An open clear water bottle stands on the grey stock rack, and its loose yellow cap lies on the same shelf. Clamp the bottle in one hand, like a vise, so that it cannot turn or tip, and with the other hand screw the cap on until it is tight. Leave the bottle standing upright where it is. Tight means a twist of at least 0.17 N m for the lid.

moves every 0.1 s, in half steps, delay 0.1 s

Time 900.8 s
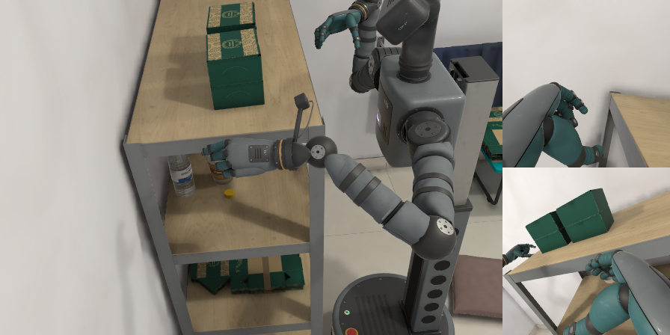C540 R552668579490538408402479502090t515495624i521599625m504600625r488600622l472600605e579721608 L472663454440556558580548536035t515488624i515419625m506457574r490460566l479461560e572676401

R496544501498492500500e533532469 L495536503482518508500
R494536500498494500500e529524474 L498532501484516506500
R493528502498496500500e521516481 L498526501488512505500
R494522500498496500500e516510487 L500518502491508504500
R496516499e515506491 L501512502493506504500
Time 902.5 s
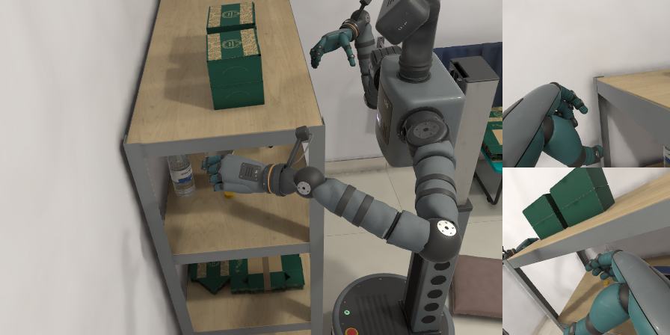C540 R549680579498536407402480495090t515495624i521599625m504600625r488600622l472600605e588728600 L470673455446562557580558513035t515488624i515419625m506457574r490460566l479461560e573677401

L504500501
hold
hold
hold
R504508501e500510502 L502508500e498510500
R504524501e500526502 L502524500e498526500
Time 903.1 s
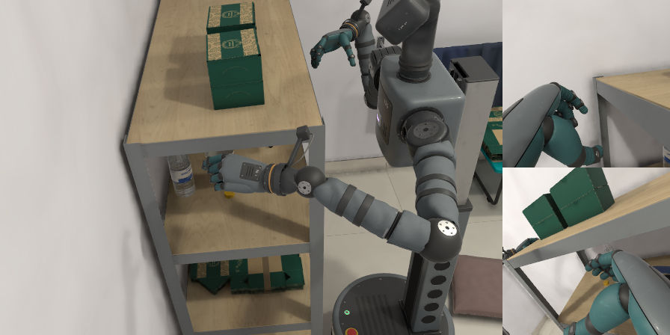C540 R549680579498536407402480495090t515495624i521599625m504600625r488600622l472600605e588728600 L471674455446562557580558513035t515488624i515419625m506457574r490460566l479461560e573678401

R502540500e500540500 L502538499e500538500
R502550500e501546494 L502550499e500544500
R502550499e502546492 L502550500e500544500
R502542499e500542498 L504542501e500540500
R502542500e500540500 L504540501e498540500
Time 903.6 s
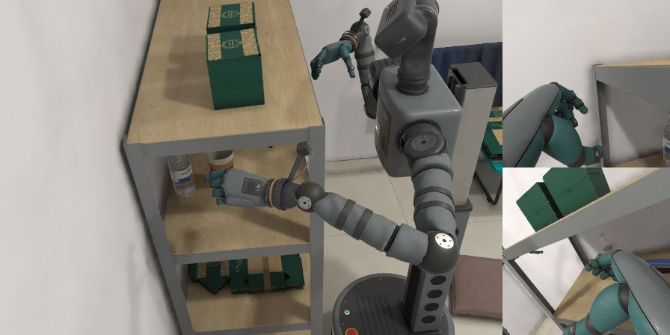C540 R549692579498536407402480495090t515495624i521599625m504600625r488600622l472600605e588740599 L470686455446562557580558513035t515488624i515419625m506457574r490460566l479461560e573689400

R502538500e500540502 L502538500e498542501
R502538500e498540501 L502536500e496542501
R502532500e499536506 L502532500e496540501
R502520500e498524510 L502520500e496530501
hold
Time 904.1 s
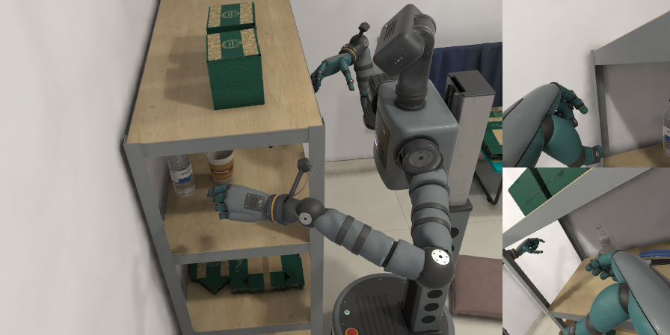C540 R549702579498536407402480495090t515495624i521599625m504600625r488600622l472600605e588750600 L470696455446562557580558513035t515488624i515419625m506457574r490460566l479461560e573699401

hold
hold
hold
hold
R488502497e510498501 L502504507495504503500
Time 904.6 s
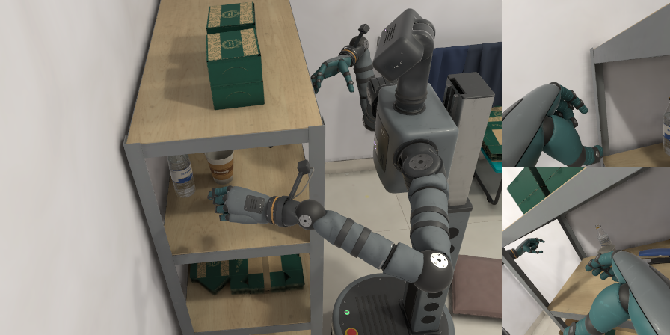C540 R549702579498536407402480495090t515495624i521599625m504600625r488600622l472600605e588750601 L470696455446562557580558513035t515488624i515419625m506457574r490460566l479461560e573699401

R475506494498498500500e522496503 L500508515490508506500
R461510490496496499500e527492507 L499512520485514509500
R449512489e515492508 L499516527481518510500
R441514487496498499500 L500518531479518511500
R436514486496498499500 L499520535476520514500
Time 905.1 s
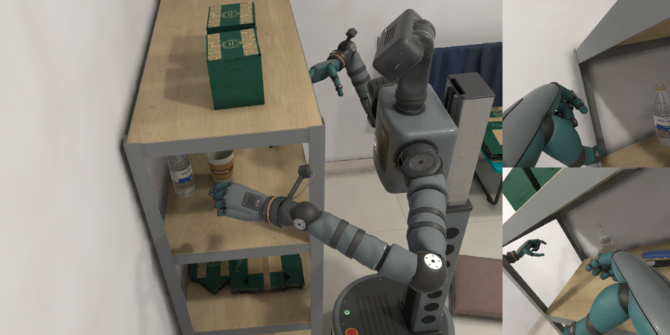C540 R537705577501533406402481492090t515495624i521599625m504600625r488600622l472600605e591749602 L470700461448566555576565493035t515488624i515419625m506457574r490460566l479461560e570701401

R432514485496498499500 L499522535476522514500
R432516485496498499500 L499524535478522515500
R434516483496500499500 L502522533477522517500
R434514483496500499500 L502522533477522517500
R432512483496500499500 L504524534477522517500
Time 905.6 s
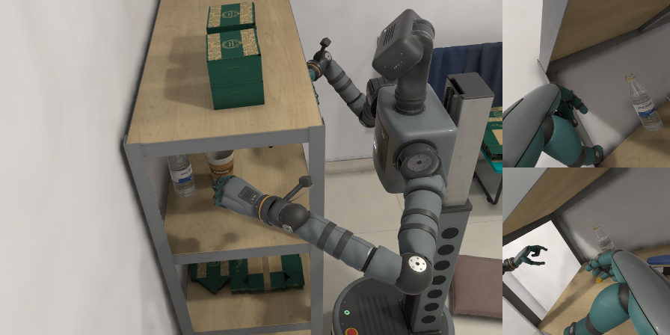C540 R518709573504530405402482490090t515495624i521599625m504600625r488600622l472600605e583748604 L470706470449570550561570464035t515488624i515419625m506457574r490460566l479461560e564705404

R433512481496502499500 L504524534477524519500
R435512481 L502524532479524519500
R437510482498504500500 L504524532479522517500
R437508480499504498500 L504526532479522519500
R437508480 L504526532481524520500
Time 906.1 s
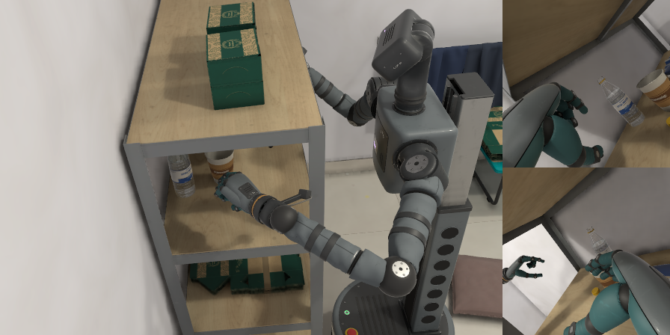C540 R500712568504527404402484491090t515495624i521599625m504600625r488600622l472600605e572746605 L470713479447571547538569439035t515488624i515419625m506457574r490460566l479461560e558712408

R437506480501504496500 L504526532481524520500
R439504480503506497500 L504526532481522520500
R439502480503506497500 L506526533482522520500
R439500478503506497500 L506526533482524520500
R441500479503506495500 L506526533482524520500
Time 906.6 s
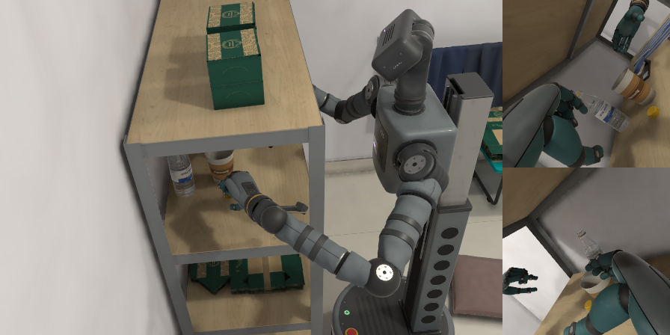C540 R482714562502529404401487494090t515495624i521599625m504600625r488600622l472600605e560742604 L471721489445569547509561422035t515488624i515419625m506457574r490460566l479461560e552719413

R441502479503506495500 L504526532484522521500
R442502477503506495500 L506526533484522523500
R442502477503506495500 L506528533484524523500e478512523
R442500477505508497500 L506528533484524523500
R444502476505508497500 L504528532484522521500
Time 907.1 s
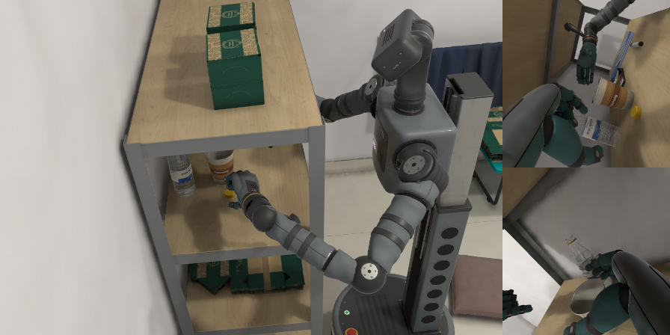C540 R465716557499533406400492499090t515495624i521599625m504600625r488600622l472600605e547737600 L471728498441564550479548414035t515488624i515419625m506457574r490460566l479461560e546723419

R446504476505508495500 L504530532484522521500
R446504476505508495500 L506528533484524523500
R447504474505510495500 L507528531484524523500
R447506474505510495500 L507528531484522523500
R449508475505508497500 L507528531486522521500
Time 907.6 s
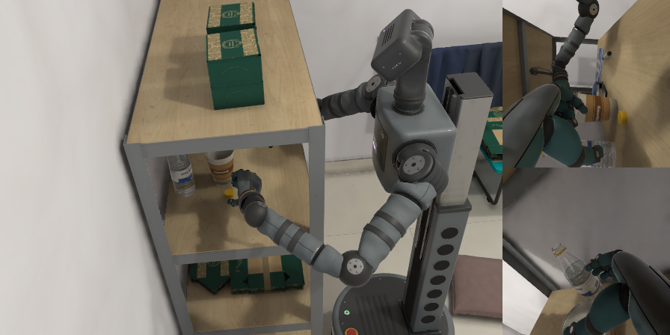C540 R449718550494537407400497506090t515495624i521599625m504600625r488600622l472600605e536732594 L472736507439559554453527416035t515488624i515419625m506457574r490460566l479461560e541726427

R451510473507508498500 L505528530486524521500
R457512475507510498500 L505526528487522519500
R465510477507508498500 L506522524489518518500
R474508481505506497500 L506516518492514515500
R481506485504506499500 L505512514493510511500
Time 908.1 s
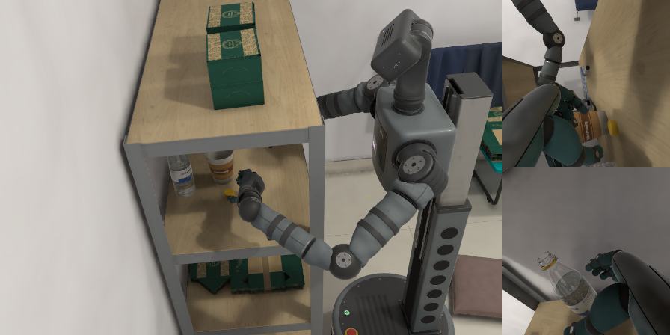C540 R437721545489542410401500512090t515495624i521599625m504600625r488600622l472600605e530728588 L473743514440554559435510424035t515488624i515419625m506457574r490460566l479461560e538728432

R486506488 L503508511494508509500
R492504492 L502506507497506505500
R499502498500502500500
hold
R504498499
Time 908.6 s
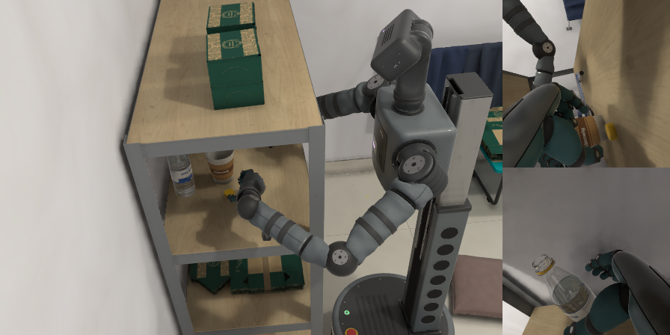C540 R434722543487544411401500514090t515495624i521599625m504600625r488600622l472600605e527726585 L473744516440553560431504428035t515488624i515419625m506457574r490460566l479461560e536728435

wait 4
L502500499
hold
R503498497
hold
hold
R501500496t500505500i500495500m500495500r500495500l500499501 L497502503t500499500i500501500
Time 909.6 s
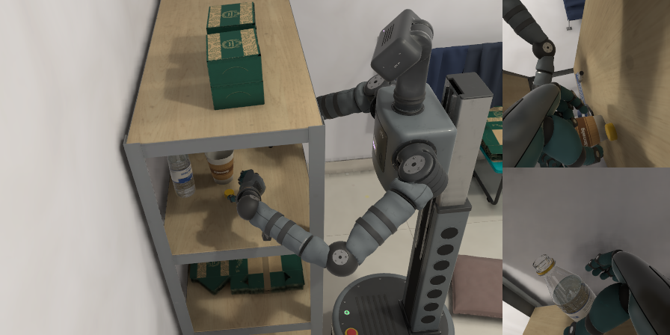C540 R434722542487544411401500514090t515495624i521599625m504600625r488600622l472600605e527726585 L473745516440553560431504428035t515488624i515419625m506457574r490460566l479461560e536728435

R500502492 L492506508t501488499i501512499m500500499r500500499l500500499
R498508485t500501500i500499500m500499500r500496500l500497501 L488510515t500498500i500502500m500499500r500499500l500501500
R495510480t500509501i500495501m500497500l500497501 L485512519t501491499i501509499m500500499l500500499
R494512474t500501500i500499500m500498500 L481516520t500502500i500497500m500500501r500500501l500500501
R495514470 L481520518t500502500
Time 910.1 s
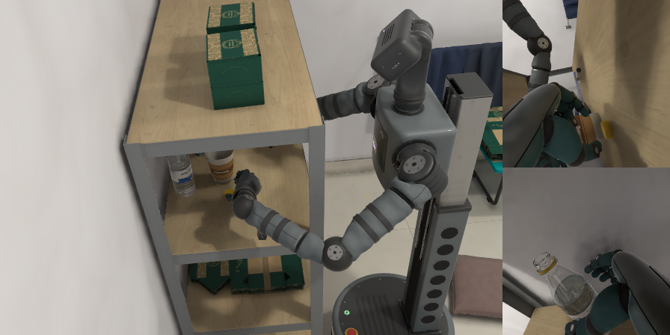C540 R432724538487544411401500514076t515503625i521592626m504594625r488595622l473593608e526726582 L469748521440553560431504428023t515480624i516427625m506457574r490459566l479461559e533729440

R495516470 L486520515
R496514474 L491518510
R500508477 L494514507
R501506482t500499500 L497512503
R501506486 L500508502
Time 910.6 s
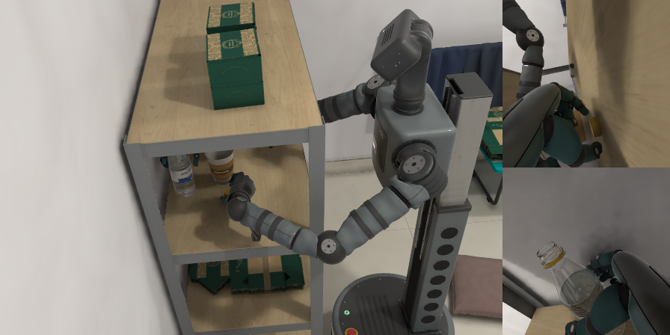C540 R430728532487544411401500514080t515500625i521594625m504594625r488595622l473592608e525727578 L465753524440553560431504428028t515483624i515423625m506456575r490460567l479461560e532730445

R502504490 L502504500
L502502499
L502500499
hold
hold
Rt500504500i500494500m500495500r500495500l500494501 L502500499t500495500i500504500
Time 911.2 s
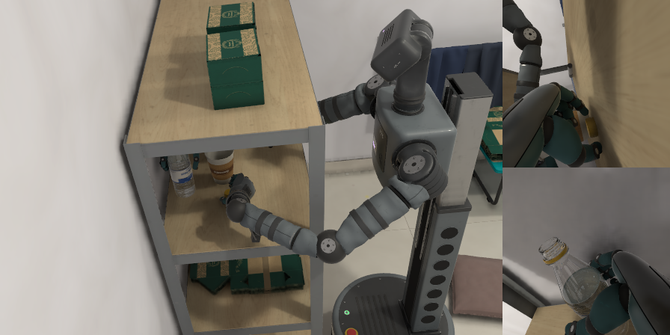C540 R430729531487544411401500514080t515499625i521594625m504594625r488595622l473592608e525727577 L465754524440553560431504428028t515483624i515423625m506456575r490460567l479461560e532730446

R502498500l500494501
Rt500504500i500494500m500495500r500495500l500496500 L504500499t500495500i499504500
R502496499t500504500i500494500m500495500r500495500l499501499 Lt500496500i499504500
Rt500504500i500494500m500495500r500495500l499503498 Li500504500
Rt500504500i500495500m500495500r500495500l499503498 L502500499t500497500i500504500
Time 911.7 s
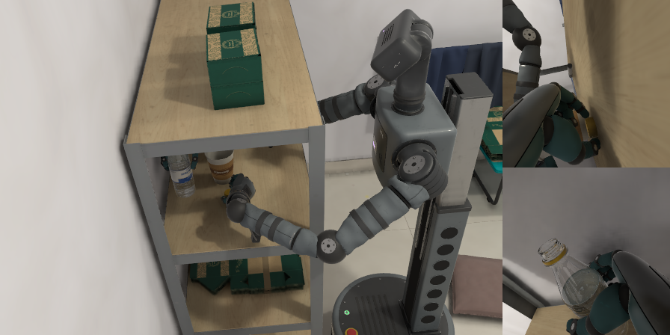C540 R430728531487544411401500514065t515505625i521584625m504586625r488587622l474583611e525727577 L465754524440553560431504428019t514477624i515429625m506457575r490460567l479461560e532730446

Rt500504500i500495500m500495500r500495500l499503498 Lt500496500i500504500
Rt500504500i500495500m499500500r500495500l499504498 Lt501496500i500504500
Rt500504500i500495500m500501500r500495500l499508498 Lt501499500i500502500
Rt500499500i500500501r500501500 Lt502492498i501508498m500500499r500500498l500500499
Rt501509500i500496500m500496500r500499500 Lt502483495i502517495m500500497r500500497l501500497
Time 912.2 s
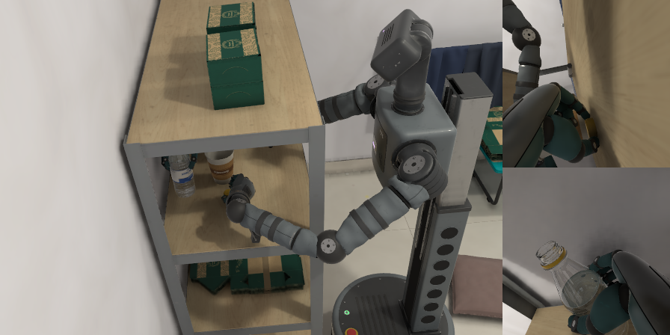C540 R430728531487544411401500514058t515509625i521579626m504584625r488582622l473588609e525727577 L465754524440553560431504428015t514474624i515432625m506457574r490460566l478461560e532730446

Rt501518498i500491499m500494499r500498500 Lt503476492i503523492r500500497
Rt501525496i500487497m500492498r500497500l500499500 Lt502485496i502515496m500500497r500500497l501499497
Rm500493499r500496499l500499500 Lt502492498i502509498m500500497r500500497
Rt501524496i499485498m500491499 L505498497500500502500m500500497r500500497l500500498
R504488499i499485498r500496500l500499500 L514490487500502506500t501491498m500500497r500500497l500500498e506496483
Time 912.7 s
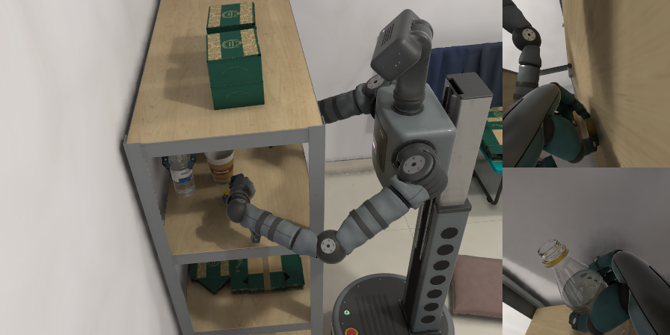C540 R430728531487544411401500514052t515513624i521578625m504582625r488582621l473589609e525727577 L465754524440553560431503428014t515474624i516433625m506456569r490460561l479460556e532730446

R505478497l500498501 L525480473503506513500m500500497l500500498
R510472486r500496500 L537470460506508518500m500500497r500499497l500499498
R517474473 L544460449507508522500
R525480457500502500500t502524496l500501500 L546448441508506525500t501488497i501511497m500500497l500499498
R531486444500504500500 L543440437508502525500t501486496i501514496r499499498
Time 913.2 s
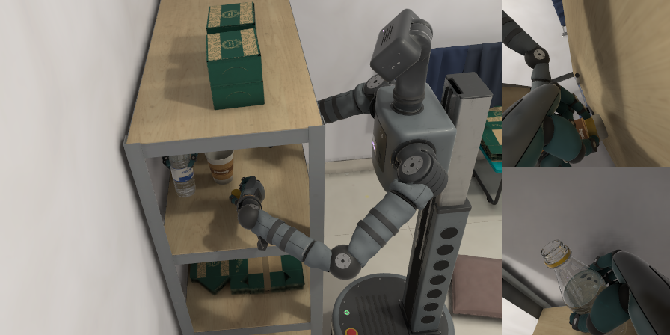C540 R432724525487544411401500515052t514513624i521577625m504581625r487582622l473587610e525728576 L474744512435539566427494432014t515474624i516433625m506456565r490459558l478459552e541732431

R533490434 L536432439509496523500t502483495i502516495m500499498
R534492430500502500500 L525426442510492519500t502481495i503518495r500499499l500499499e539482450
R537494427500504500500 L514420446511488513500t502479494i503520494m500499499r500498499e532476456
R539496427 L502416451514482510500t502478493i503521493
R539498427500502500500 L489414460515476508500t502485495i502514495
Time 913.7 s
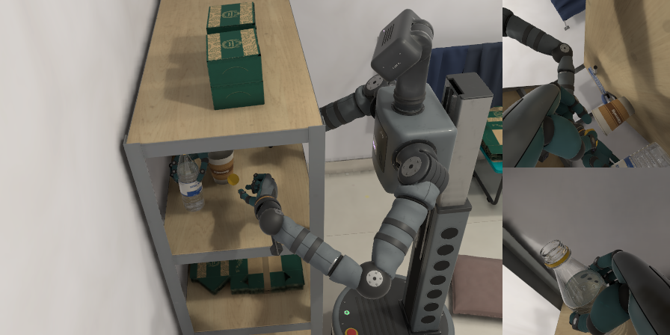C540 R441723506484544412402500518052t514513624i521577625m503581625r487582622l473588610e527734570 L479723496424521562436490424000t516458620i517448621m506455562r490457556l478458551e552727417

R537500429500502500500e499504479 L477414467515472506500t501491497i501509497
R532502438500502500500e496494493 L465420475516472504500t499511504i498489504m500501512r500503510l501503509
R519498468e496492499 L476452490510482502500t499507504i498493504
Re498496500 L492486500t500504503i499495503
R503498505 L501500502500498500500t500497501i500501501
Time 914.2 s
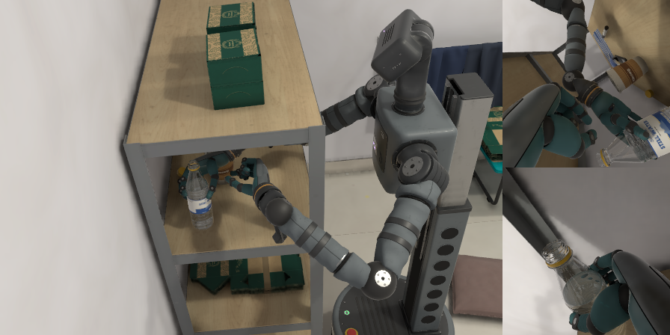C540 R447723493482544412402500520052t515513624i521577625m503581625r487582622l473588610e527734568 L472707490413514548451497413002t515465624i516440625m506456574r490460565l479461559e552723415

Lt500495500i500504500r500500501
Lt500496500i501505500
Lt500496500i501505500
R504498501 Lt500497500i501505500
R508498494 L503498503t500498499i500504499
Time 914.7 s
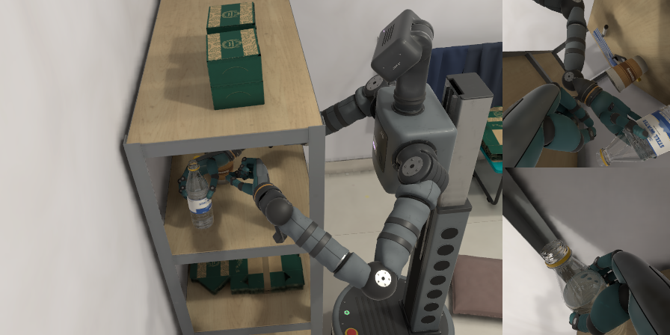C540 R447723493482544412402500520052t515513624i521577625m503581625r487582622l473588610e527734568 L472708490413514548452497413000t515459624i517446626m506456574r490460566l479461560e553723414

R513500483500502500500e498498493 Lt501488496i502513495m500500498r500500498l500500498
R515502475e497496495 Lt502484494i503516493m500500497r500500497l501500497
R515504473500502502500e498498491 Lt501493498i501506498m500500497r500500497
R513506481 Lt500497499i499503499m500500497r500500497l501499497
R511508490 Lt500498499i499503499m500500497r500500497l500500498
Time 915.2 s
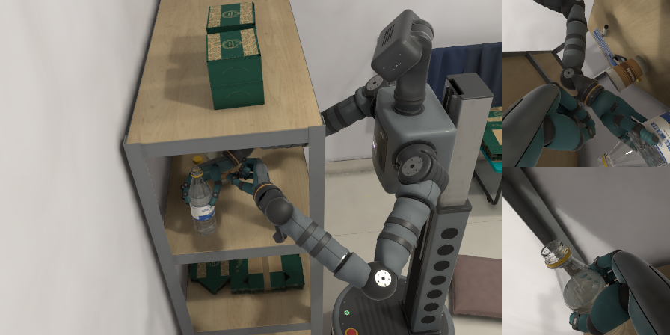C540 R450725487481544412402500521052t515513624i521577625m503581625r487582622l473588610e527735566 L472707490413514548452497413000t515458624i517447626m506456571r490460562l479461556e552722414

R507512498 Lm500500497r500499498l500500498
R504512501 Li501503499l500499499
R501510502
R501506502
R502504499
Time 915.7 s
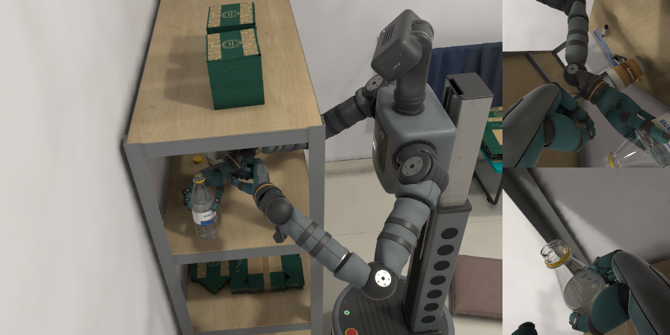C540 R450728486481544412402499521052t515513624i521577625m504581625r487582622l473588610e528736565 L472707490413514548452497413000t515459624i517447626m506456568r490459560l479459555e552722414

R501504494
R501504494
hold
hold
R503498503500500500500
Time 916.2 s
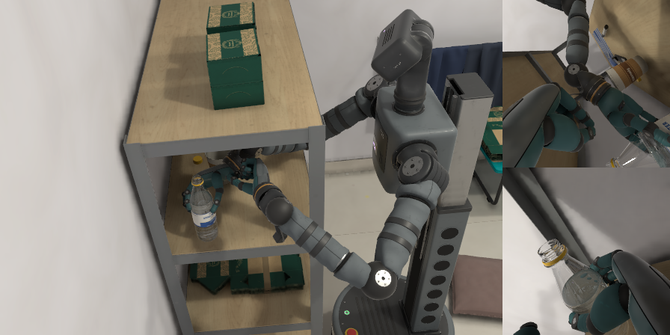C540 R450728485481544412402499521052t516513624i521577625m504581625r487581622l473588610e528736564 L472707490413514548452497413000t515459624i517447626m506456568r490459560l479459555e552723414

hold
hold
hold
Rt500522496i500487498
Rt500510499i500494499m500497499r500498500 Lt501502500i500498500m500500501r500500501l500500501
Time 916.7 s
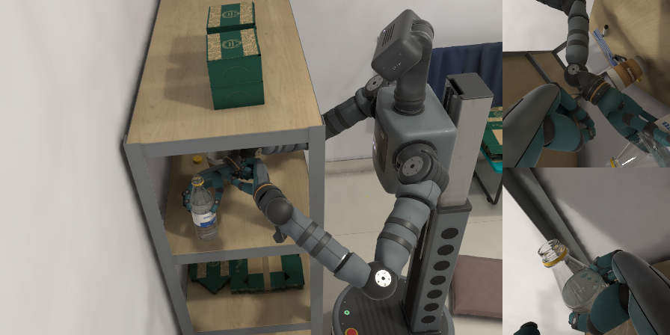C540 R450728485481544412402499521052t515513624i521577625m504581625r487581622l473588610e528736564 L472707490413514548452497413000t515459624i517447626m506456568r490459560l479459555e552723414

Rt500499500i500501500m500501500r500501500l500501500 Lt500515501i498485501m500500504r500500502l500500502
Lt500527501i498474501m500500506r500499503
R502500500t500499500i500501500m500502500r500502500l500502499 Lt500526500i499475500r500499503l500500502
Rt500499500i500502500m500502500r500502500l500503499 Lt500516499i499485499r500500502
Rt500497500i500503500m500503500r500504500l500504499 Lt500506499l500500502
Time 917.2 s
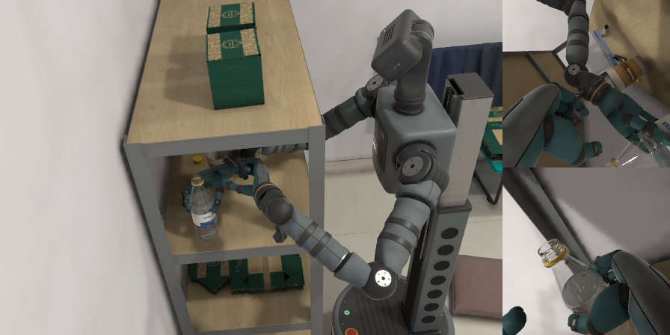C540 R450729485481544412402499521058t516510624i521580625m504584625r487584622l473590609e528736564 L472707490413514548452497413034t515487624i515420626m506456574r490458564l478460557e552723414

Rt500492500i500512500m500508500r500509500l500508497 Lr500501501
Rt500487500i500515500m500513500r500513500l500509496 Lr500501501l500501501
Rt500490500m500509500r500509500l500508496 Lt500499501i500501500r500501501
hold
Lt500499500r500500501l501501501
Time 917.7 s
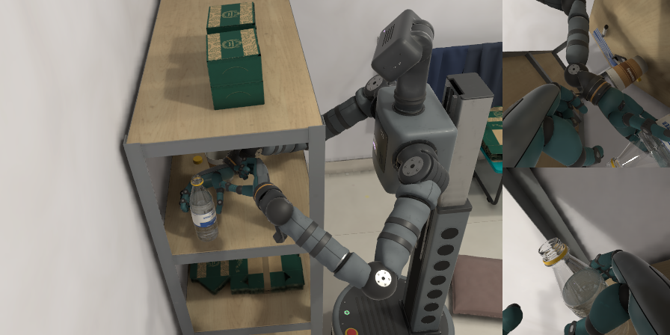C540 R450729484481544412402499521084t515497625i521596626m504596625r487597622l473599605e528736564 L472707490413514548452497413036t515488625i515418626m506456574r490460565l478460559e552723414

Rl499501500
R504496509t500501500l499500500 L507508504499502496500
R506494516l499499500 L515522506496504491500
R508490527l500499501 L525538508493506486500
R510484535l500499501 L532550510490506481500
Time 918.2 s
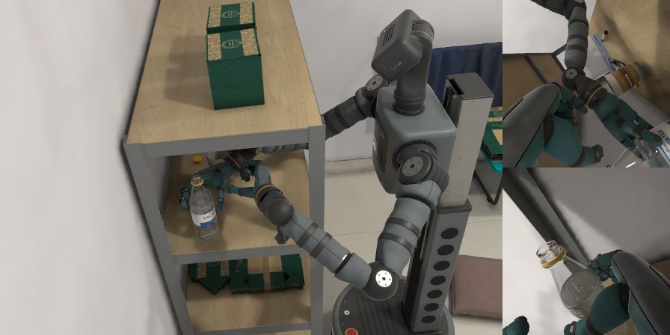C540 R450727487481544412402499521084t516498625i521596626m504596625r487597622l472598606e528736566 L475712491416520550449498414035t515487624i515419626m506456574r490460566l479461560e553723414

R513480540l500498501 L540562512489508477500
R512478544l500499500 L544568513488510472500
R510478544 L541566510488510474500
R509480539 L535560509489508477500e502500499
R508484533 L529548509492506482500
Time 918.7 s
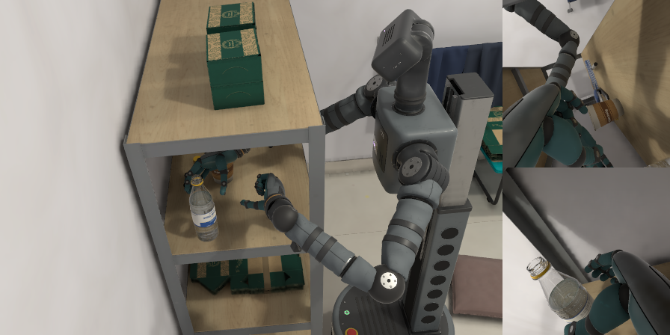C540 R453722498481544412402499521084t516498625i521596626m504596625r487597622l473594607e530736575 L486731493427544552442501418035t515487624i515419626m506456574r490460566l479461560e556723412

R508486525 L525538508493504486500
R505490520 L519528507495502488500
R505492514 L514518503496502493500
R504496509 L508510502497502495500
R503498503
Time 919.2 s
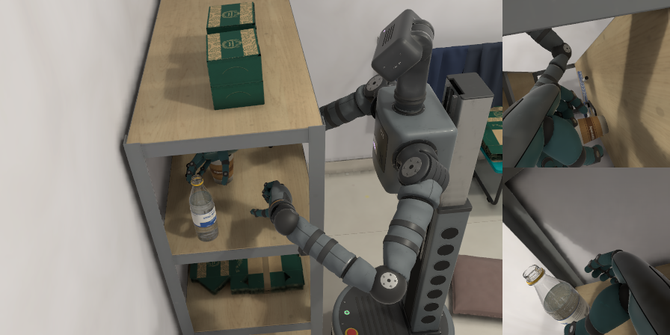C540 R454720503481544412402499521084t516498625i521596626m504596625r487597622l473594608e530735579 L490739494433553552440503420035t515487624i515419626m506456574r490460566l479461560e557724412

hold
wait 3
L501498502
R501500502 L501498504
R501500504
hold
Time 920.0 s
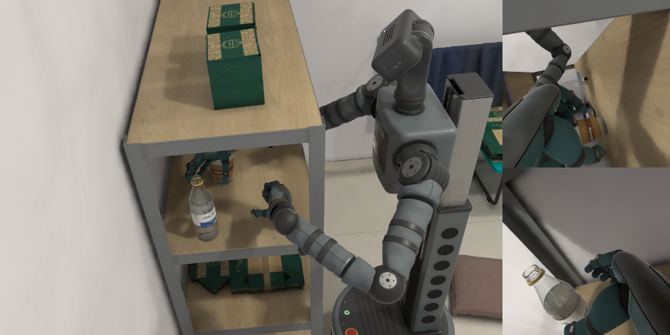C540 R454720503481544412402499521084t516498625i521596626m504596625r487597622l473594608e530735579 L490738495433553552440503420035t515487624i515419626m506456574r490460566l479461560e556724413

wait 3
Rt500498500i499502500m500492499r500497500
Rt500495500i497505500m501471490r500479496l501492502
Rt499492499i495508499m502454468r501454479l504462497
Rt500493498i496506498m502461456r503451455l506447474
Ri497503499r502470453l505461451
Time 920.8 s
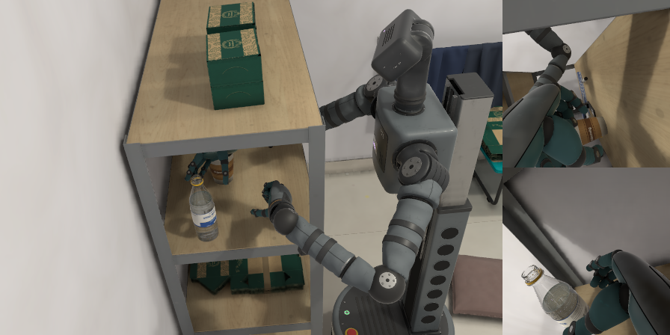C540 R454720503481544412402499521073t515491624i517604625m504554602r488558608l476564609e530735579 L490738495433553552440503420035t515487624i515419626m506456574r490460566l479461560e556724413

Rr502491470l501487461
Rm500498493l499501480
Rm500500495r500501497l501501496
Rr500500498l501501497
Rm500500499l501500498
